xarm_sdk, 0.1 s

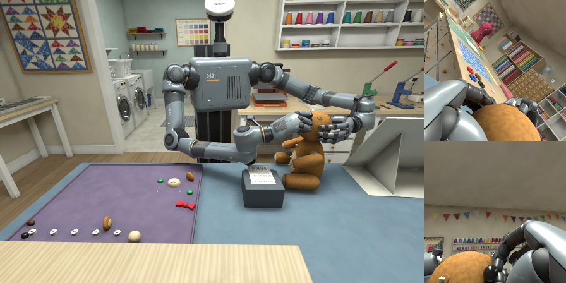R 508 179 224, -10 95 -28, 59 29 75, 0, tips 17 41 103, 24 51 106, 6 45 63, -14 43 56. L 500 227 216, -39 -92 -1, -92 39 1, 96, tips 16 19 119, 28 -94 126, 6 -99 126, -17 -92 122. Base. Camera 1067 -293 469, -88 21 -42, 24 97 -2
right.set_servo_cartesian([508.5, 178.8, 224.2, 110.6, -36.3, 173.6])
right.set_gripper_position(0)
right.move_thumb(17.0, 41.0, 103.3)
right.move_index(24.4, 51.3, 105.6)
right.move_middle(5.6, 45.1, 63.1)
right.move_ring(-13.6, 43.1, 55.9)
left.set_servo_cartesian([499.9, 227.5, 215.6, 133.2, -88.9, -66.2])
left.set_gripper_position(850)
left.move_thumb(16.3, 19.4, 119.3)
left.move_index(27.8, -93.8, 125.6)
left.move_middle(5.6, -98.7, 125.8)
left.move_ring(-16.6, -92.3, 121.6)
base.move(0.0, 0.0, 0.0)

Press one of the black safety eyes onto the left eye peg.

right.set_servo_cartesian([504.2, 186.7, 221.0, 111.0, -36.1, 173.5])
right.move_thumb(20.2, 50.7, 98.4)
right.move_index(23.4, 38.3, 97.6)
right.move_middle(5.6, 45.1, 63.0)
right.move_ring(-13.5, 43.2, 55.8)
left.set_servo_cartesian([501.7, 226.7, 215.0, 126.0, -88.6, -58.4])
left.set_gripper_position(742)
left.move_thumb(17.3, -15.6, 126.3)
left.move_index(26.9, -64.6, 124.5)
left.move_middle(5.6, -82.1, 125.3)
left.move_ring(-18.6, -87.3, 121.6)
